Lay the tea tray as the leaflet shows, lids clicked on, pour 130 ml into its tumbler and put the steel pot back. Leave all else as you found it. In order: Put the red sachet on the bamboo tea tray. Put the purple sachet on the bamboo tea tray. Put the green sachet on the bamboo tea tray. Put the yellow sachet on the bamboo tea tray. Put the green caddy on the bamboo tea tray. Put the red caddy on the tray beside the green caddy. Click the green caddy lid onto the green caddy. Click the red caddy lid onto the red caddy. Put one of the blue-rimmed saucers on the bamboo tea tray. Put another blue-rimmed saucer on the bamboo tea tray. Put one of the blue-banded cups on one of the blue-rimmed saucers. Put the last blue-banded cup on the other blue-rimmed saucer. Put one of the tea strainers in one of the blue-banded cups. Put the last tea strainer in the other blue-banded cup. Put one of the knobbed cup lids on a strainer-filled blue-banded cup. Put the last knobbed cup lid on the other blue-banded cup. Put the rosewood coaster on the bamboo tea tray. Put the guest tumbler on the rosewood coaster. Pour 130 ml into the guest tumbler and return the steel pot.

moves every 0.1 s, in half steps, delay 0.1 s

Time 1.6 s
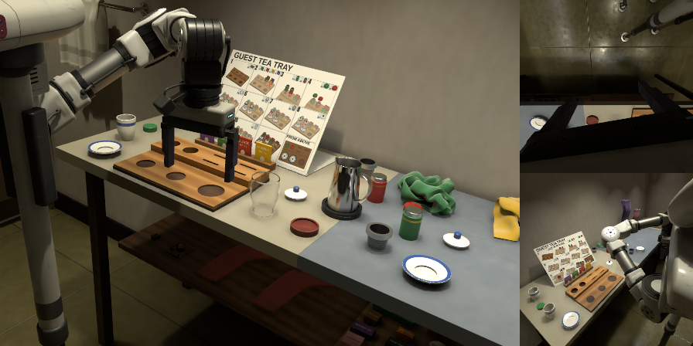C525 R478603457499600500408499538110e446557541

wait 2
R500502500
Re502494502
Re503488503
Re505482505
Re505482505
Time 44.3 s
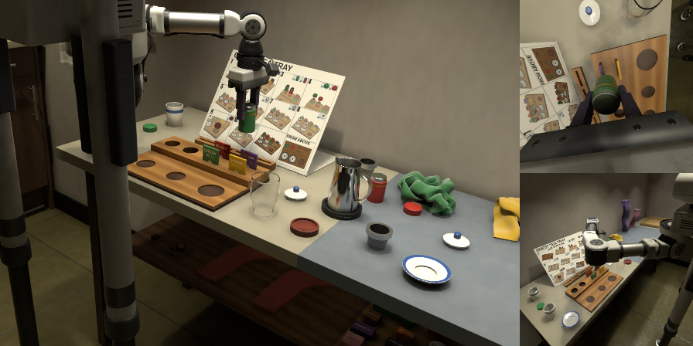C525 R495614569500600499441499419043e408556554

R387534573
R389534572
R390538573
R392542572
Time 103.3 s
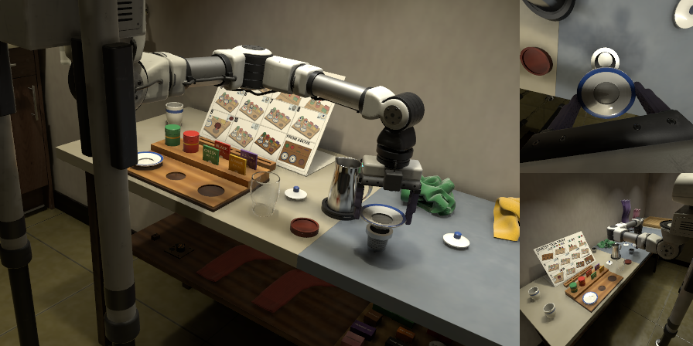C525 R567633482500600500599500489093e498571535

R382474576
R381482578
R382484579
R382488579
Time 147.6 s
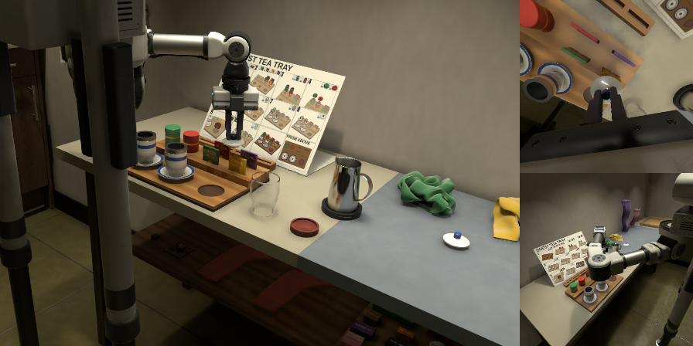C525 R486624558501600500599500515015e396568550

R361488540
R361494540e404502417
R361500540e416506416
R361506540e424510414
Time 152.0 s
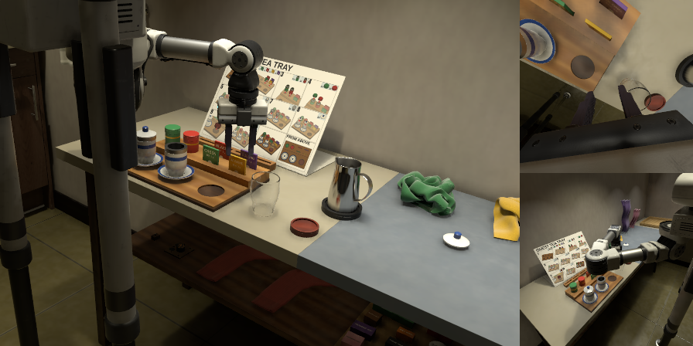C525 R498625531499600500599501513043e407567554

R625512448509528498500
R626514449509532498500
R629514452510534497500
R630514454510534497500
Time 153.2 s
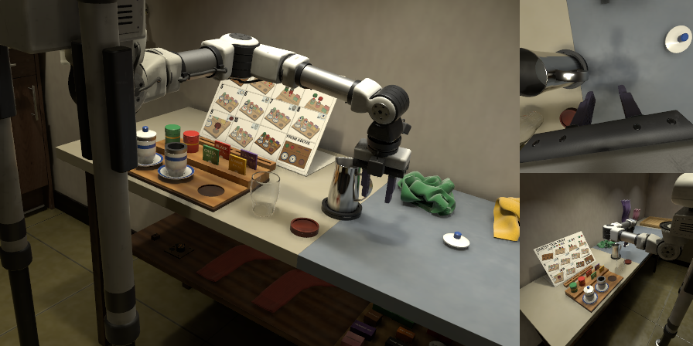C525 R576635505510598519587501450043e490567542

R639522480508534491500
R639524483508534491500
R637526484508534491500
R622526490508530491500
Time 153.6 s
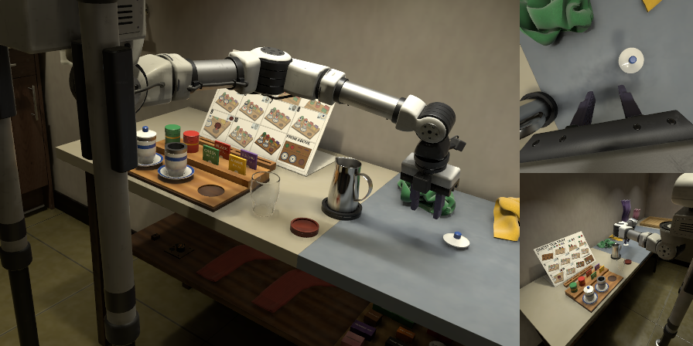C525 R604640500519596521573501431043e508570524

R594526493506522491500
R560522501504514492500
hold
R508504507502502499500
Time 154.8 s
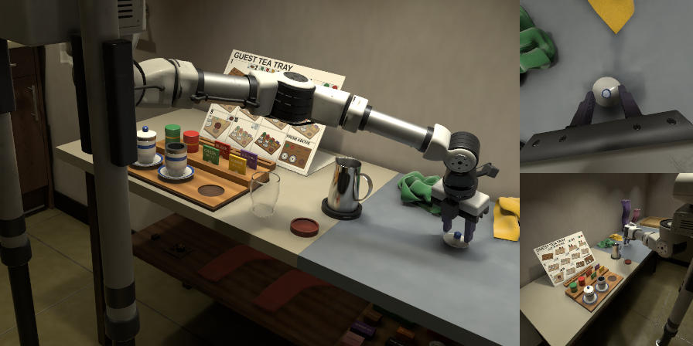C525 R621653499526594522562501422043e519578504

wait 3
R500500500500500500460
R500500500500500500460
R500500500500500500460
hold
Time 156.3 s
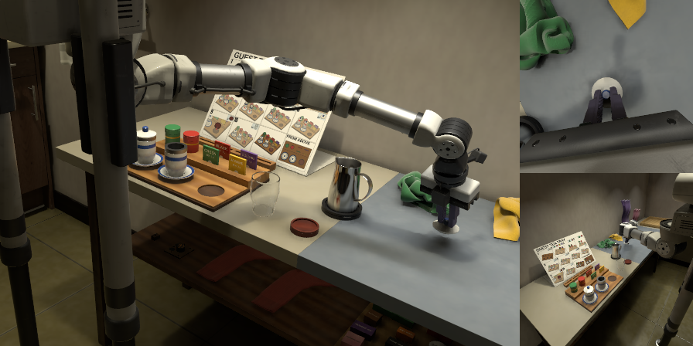C525 R610643500524594525571501430015e514572514

R360456516498452501500
R357462518500452503500
R358464520500450503500
R358470523500450503500
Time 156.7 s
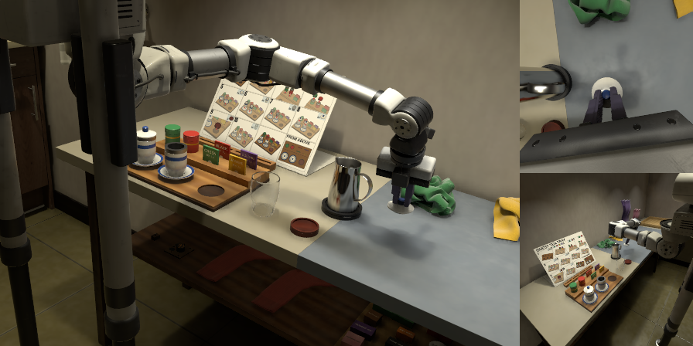C525 R582634503515594531590500456015e501565532

R357472528500448503500
R356476531500448503500
R359476534500448503500
R358478537500450503500
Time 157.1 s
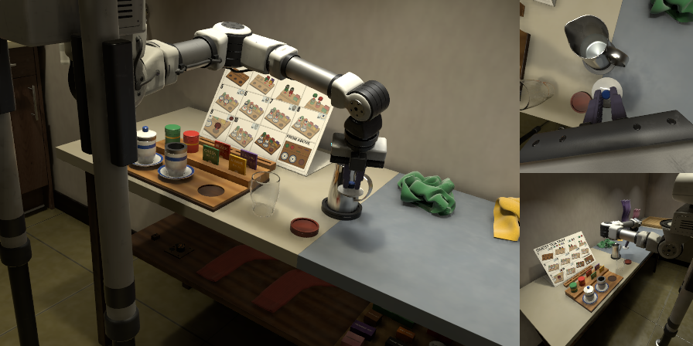C525 R554628508504594534599500490015e486561545

R359478541500450503500e402454542
R359482544500448503500e396450537
R361482547501450502500e383458534
R364484551498460501500e370480529
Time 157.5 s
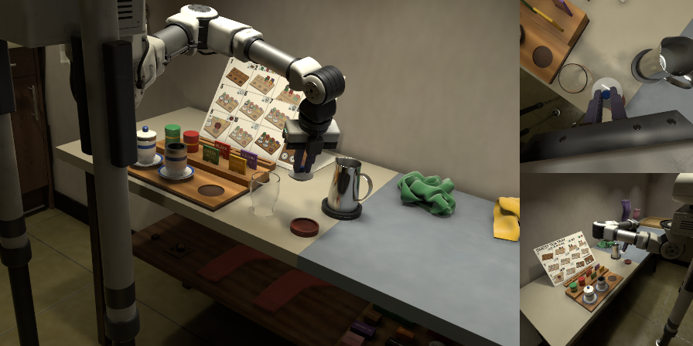C525 R526624516491594533597500524015e466554554

R366486554498472501500
R369488559
R370490563501494502500
R373490566
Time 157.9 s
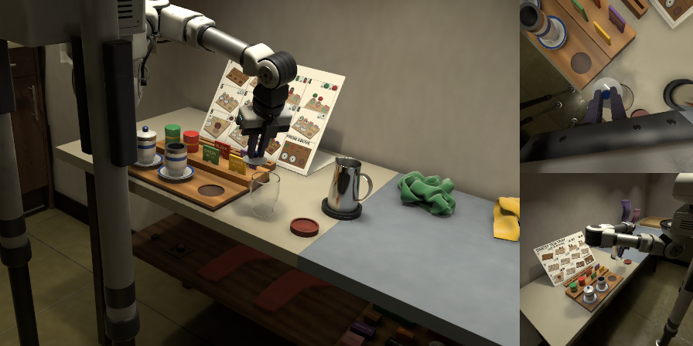C525 R500621527487594530592500539015e438551558

R375492570
R379496572
R380500576
R384506578
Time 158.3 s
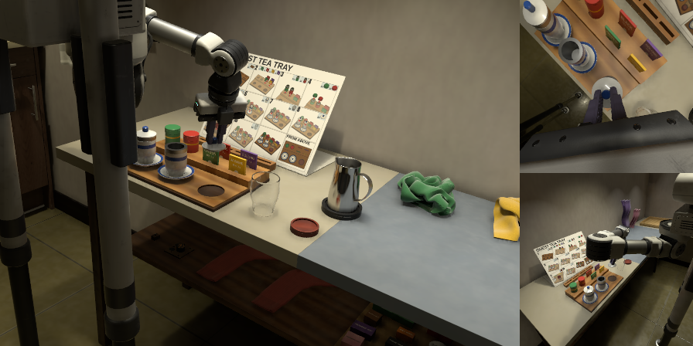C525 R476620541487594530592500540015e402547551

R390510576
R412520562
R439526545
R471520524
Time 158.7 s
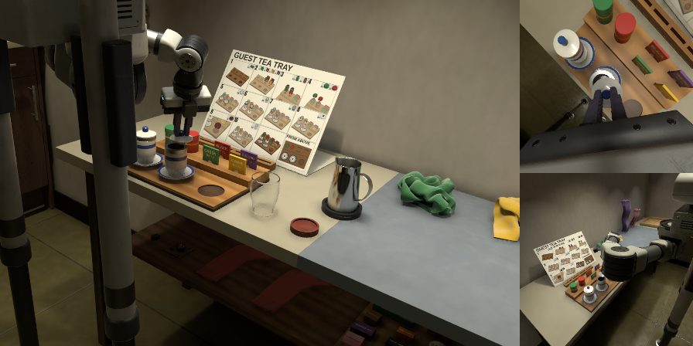C525 R455623555487594530592500540015e376548534

hold
R500500500
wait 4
R502500499
hold
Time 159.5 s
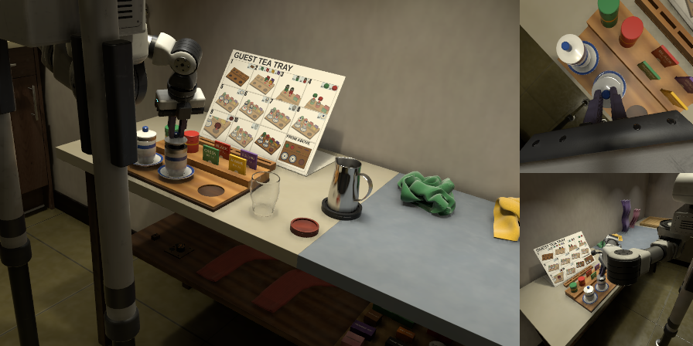C525 R453625557487594531592500540015e373549531

hold
hold
R500508500
R498516501
R500524500
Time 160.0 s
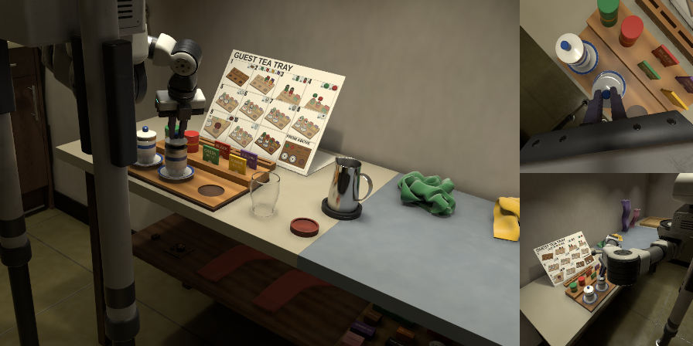C525 R453626557486594531592500540015e373549532

R500522500
R500514500
R500506500
hold
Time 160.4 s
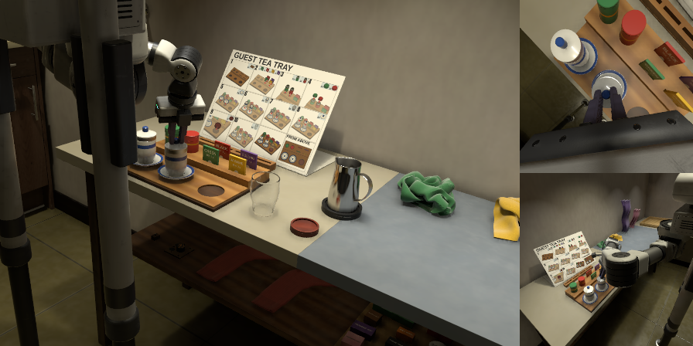C525 R453629557486594531592500540015e374551532

hold
R500504500499500498540
R500504500499500498540
R500506500500500500540
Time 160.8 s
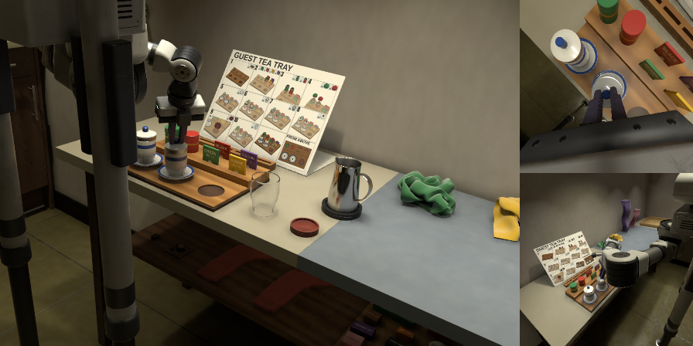C525 R453629557487594531592500540015e374551532

R500506500500500500540
R500504500500500500540
R498504501500500500540
R498502501498500501536
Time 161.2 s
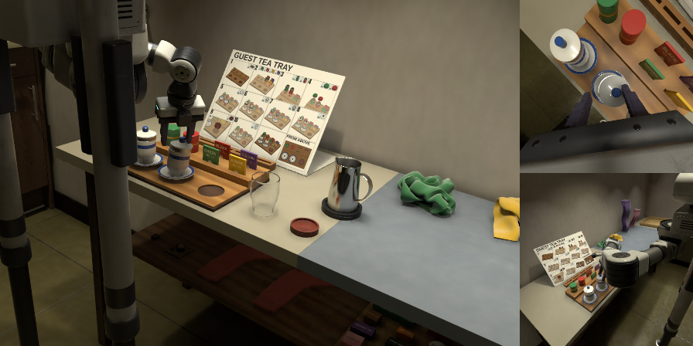C525 R453629557487594531592500540055e374551532

R500502500
hold
R500502500500500500500
hold
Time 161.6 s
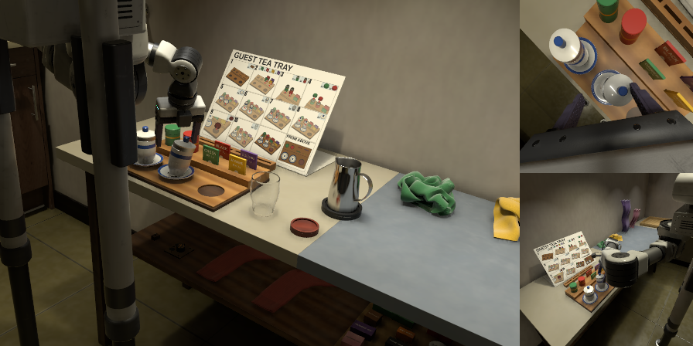C525 R453629557486594530592500540089e374551533

hold
R500492500
R500476500
R516466498
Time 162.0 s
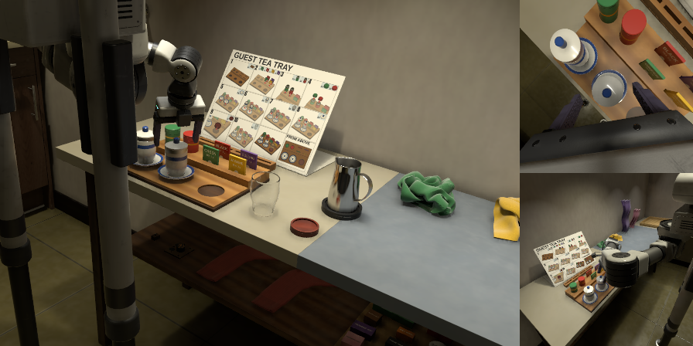C525 R453628557487594531592500540090e374551532

R544468495
R577478486
R602488470
R612498450
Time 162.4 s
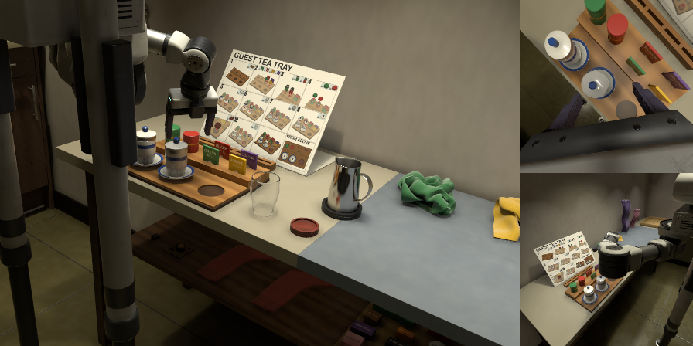C525 R463623555486594531592500540090e380549538

R611504431e633518576
R603510417499504498500
R596512407493512498500
R591516401486520495500
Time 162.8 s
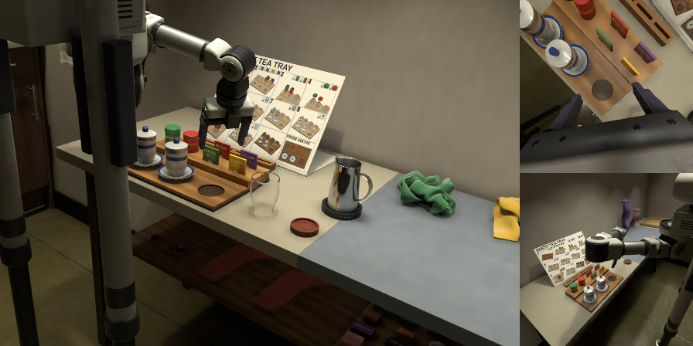C525 R485624541487594530592500538090e406551553

R589520398482526493500
R590524399480530493500
R594528401478534494500
R598534411478534497500
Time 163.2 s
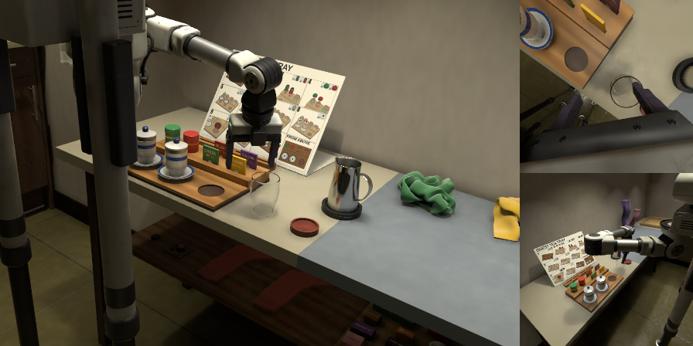C525 R503628520495598520598500521090e429557559

R604542421476534498500
R607550439477532499500e595562490
R605560457479528498500e589560482
R588566475484522499500e567554483
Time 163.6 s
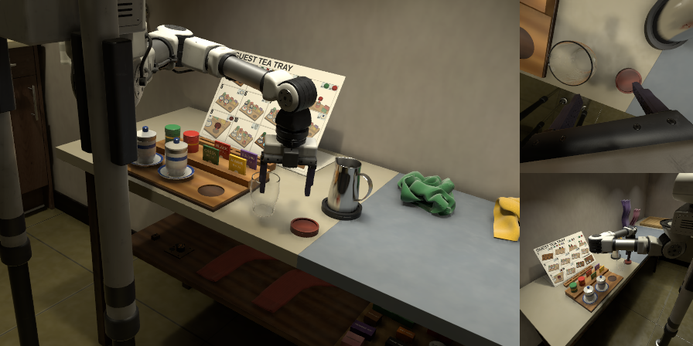C525 R524636505499600506600501498090e451567558

R559566489490514500500
R530544497496508498500
R511524502
hold
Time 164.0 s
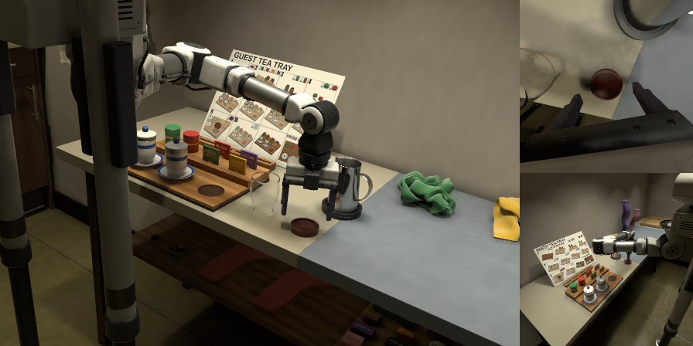C525 R534648503499600500599501488090e462576555

hold
hold
R498514501
R498530501
R500538500498500501500
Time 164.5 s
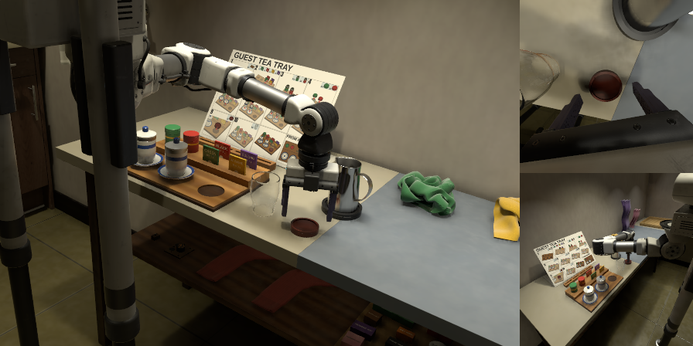C525 R534649503500600500599500488090e462577555

R500532500
R500518500
hold
R500500500
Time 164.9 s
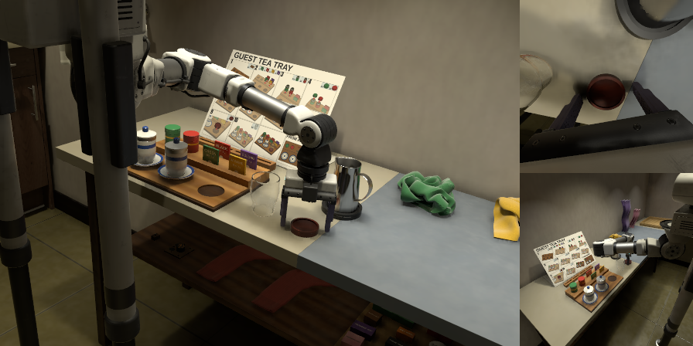C525 R534655503499600499599501488090e462580555

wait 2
R500500500500500500460
R500500500500500500460
R500500500500500500460
hold
R500500500500500500460
R500500500500500500460
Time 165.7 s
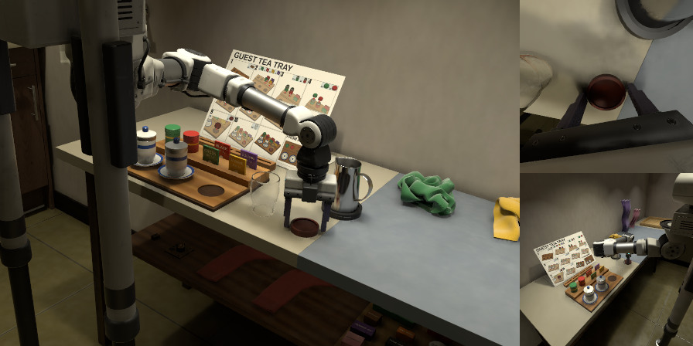C525 R534655503499600499599501488066e462580555

R500500500500500500490
R500500500500500500490
R499482498500500500490
R496448501
R484414505
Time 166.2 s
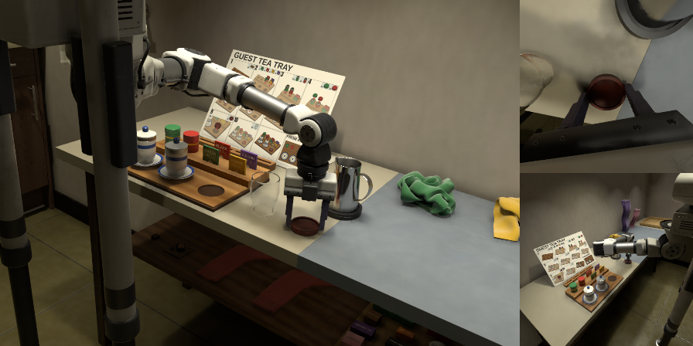C525 R534653503499600499599501488065e462580555

R463392507
R438392513
R412408522
R393434537
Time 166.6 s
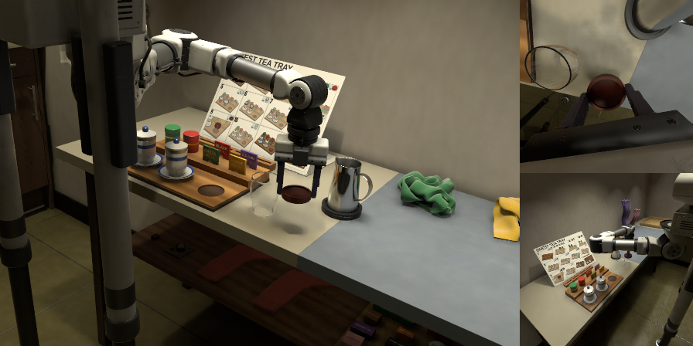C525 R525632505500600499599500489065e454569557

R381460548e358482505
R379486559e342500494
R384508568
R391530578
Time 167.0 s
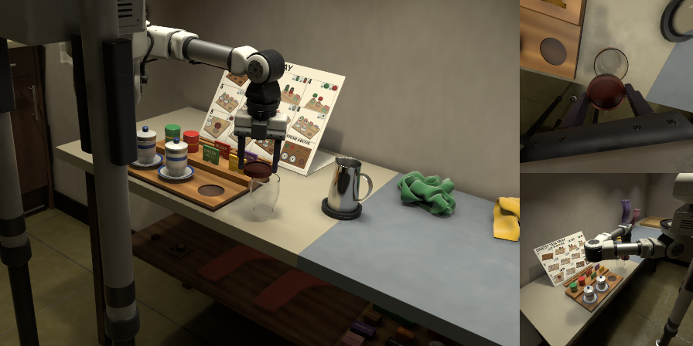C525 R503625515500600499599500489065e427564559

R403544584
R416562584
R429576582
R449582565
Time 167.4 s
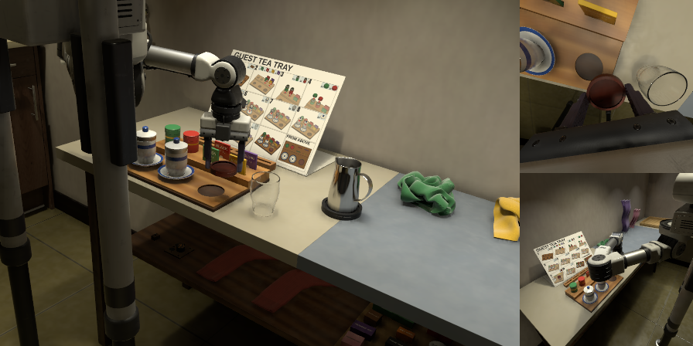C525 R484635531500600498599500489065e398567551

R471574541
R487554519
R495526506
hold
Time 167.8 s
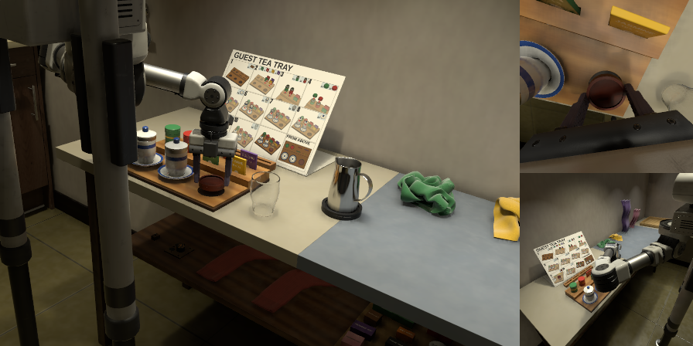C525 R478649539500600499599500488065e390573546

hold
hold
R500506500
R500514500
R500522500
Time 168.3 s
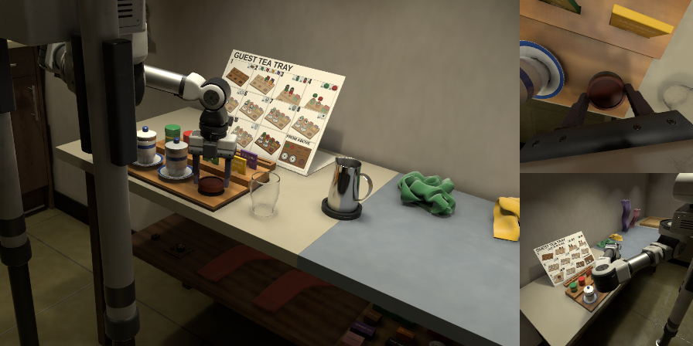C525 R478649539500600499599500488065e389573546

R500522500
R500514500
hold
hold
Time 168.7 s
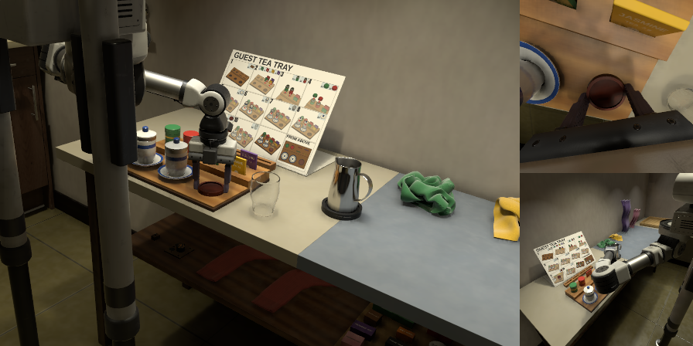C525 R478652539500600499599500488065e390575546

R500504500500500500533
hold
hold
hold
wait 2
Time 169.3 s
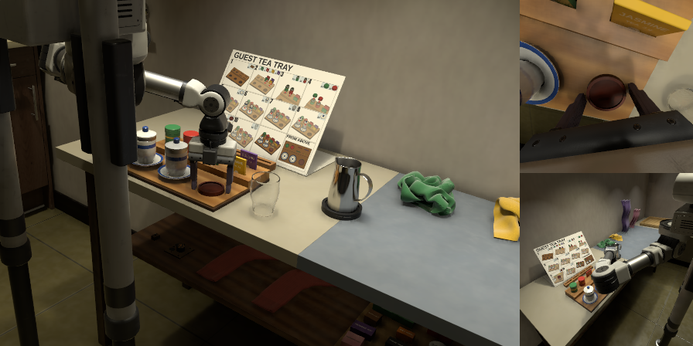C525 R478653539500600499599500488083e390575546

hold
hold
R502482499
R506450498
R520420490
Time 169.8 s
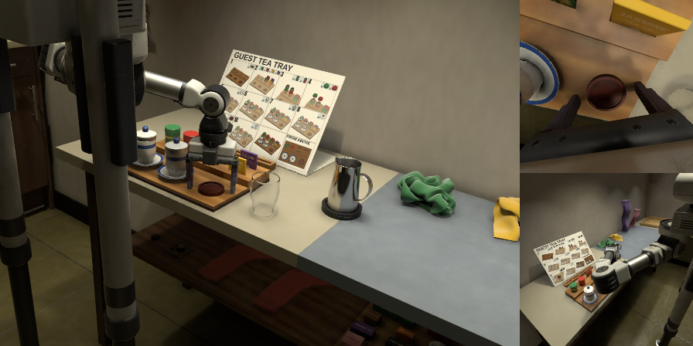C525 R478652539500600499599500489098e390575546

R543404478e539466526
R570406463
R592422452
R604442446
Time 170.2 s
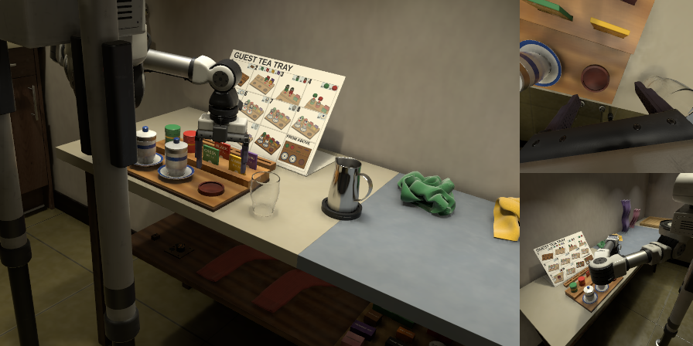C525 R486635535500600499599500489098e397568550

R609462442
R595484447
R572506459
R542516476
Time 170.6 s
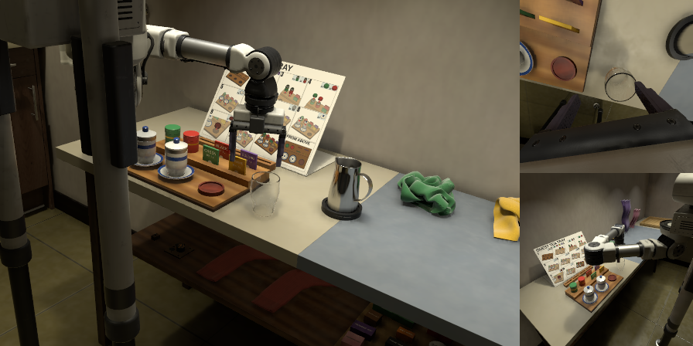C525 R506626524499600499599501489098e423564558

R518512491
hold
hold
hold
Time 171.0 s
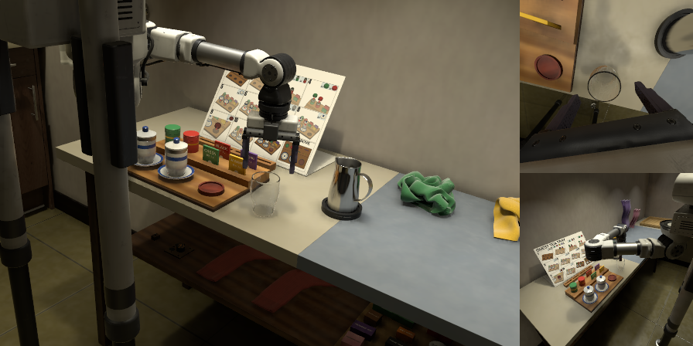C525 R512628521499600499599501489098e430565559

R497524500
R496546501e494530499
R494556502
R497552502
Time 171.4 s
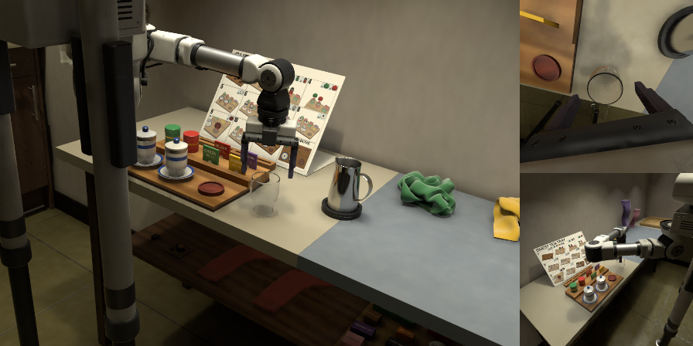C525 R511633521499600499599501489098e429568559

R500548500
R500542500
R500526500
R500510500
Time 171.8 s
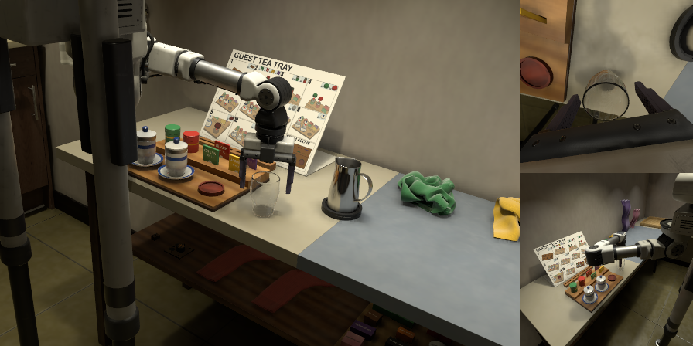C525 R511642521499600499599501488098e429573559

R500500500
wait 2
R500500500500500500460
R500500500500500500460
R500500500500500500460
hold
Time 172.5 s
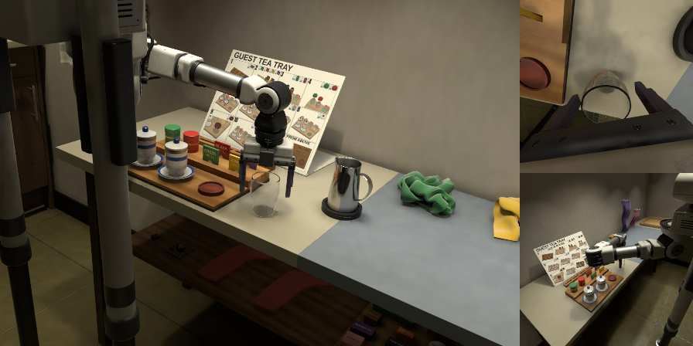C525 R511644521500600499599500488098e429573559

R500500500500500500460
R500500500500500500460
R500500500500500500490
R500500500500500500490
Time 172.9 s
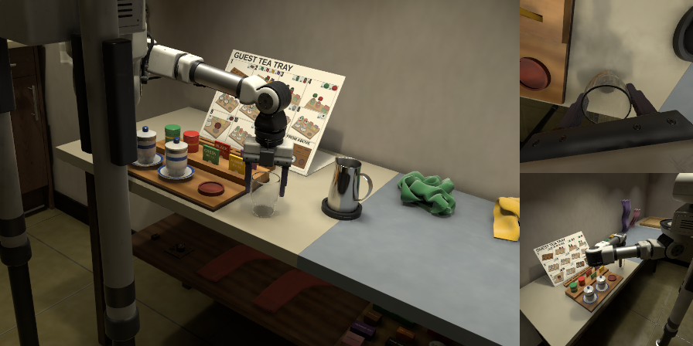C525 R511644521500600499599500488070e429573559

R491488504500500500490
R477466512
R449450528
R414448546
R389460559
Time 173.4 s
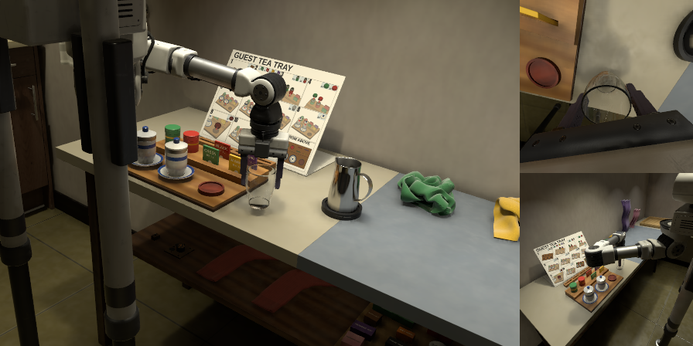C525 R506638524500600499599500488070e423570558

R380472563e349478450
R394490555
R421510541
R453518524
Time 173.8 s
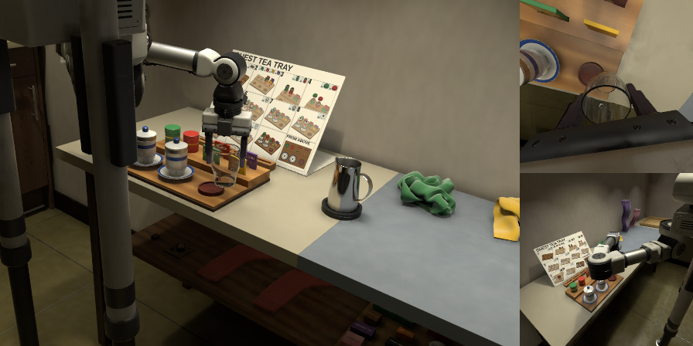C525 R484632536501600499599499489070e395565549

R481512511500500500500
hold
hold
hold
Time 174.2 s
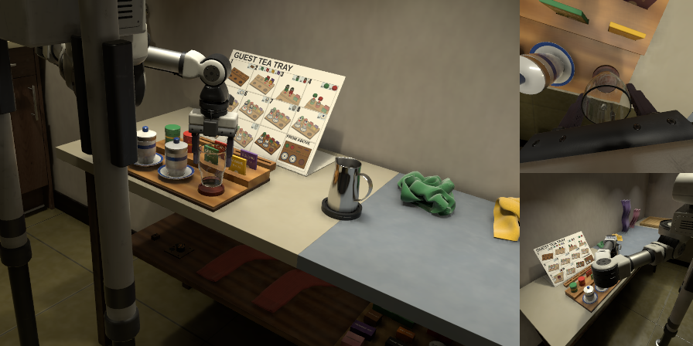C525 R478635539500600499599499489070e388566545

R500506500
R500514500
R500520500
R500520500
hold
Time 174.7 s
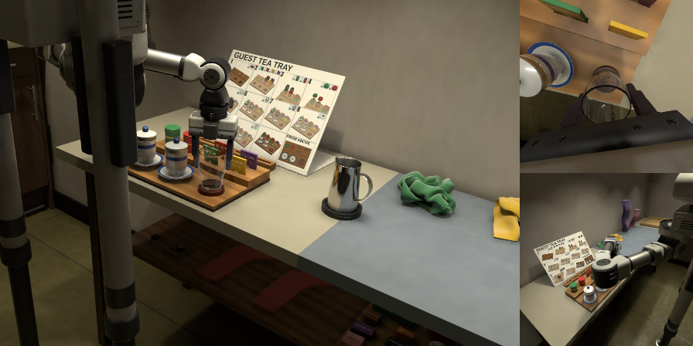C525 R478637539500600499599500489070e388567545

R500504500
hold
hold
R500504500500500500518
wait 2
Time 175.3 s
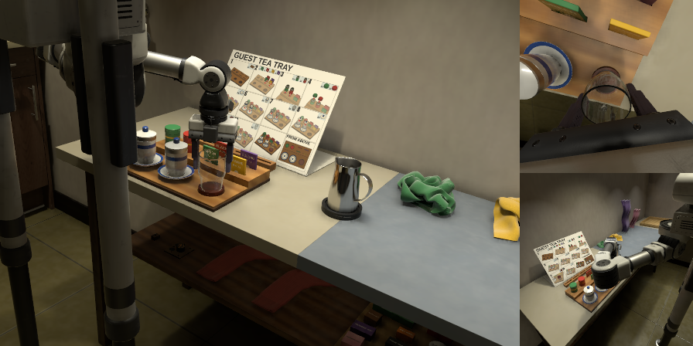C525 R478638539500600499599500488070e388567545

hold
hold
hold
R500488500
R500470500
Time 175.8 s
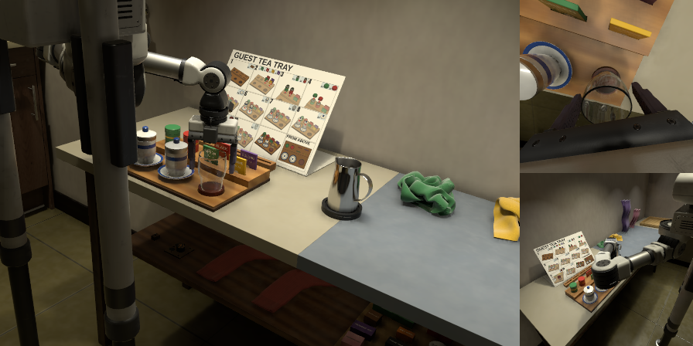C525 R478639539500600499599500489088e388567545

R500452500
R500442500
R515444497500496500500
R543452491503490500500
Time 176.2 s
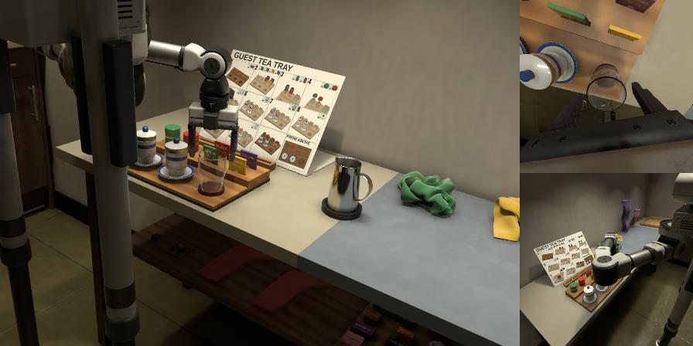C525 R478629539500600499599500489088e388563545

R577462483507480500500
R606470479513472501500e623482556
R624474473513468501500e653480553
R630478471514468502500e670474542
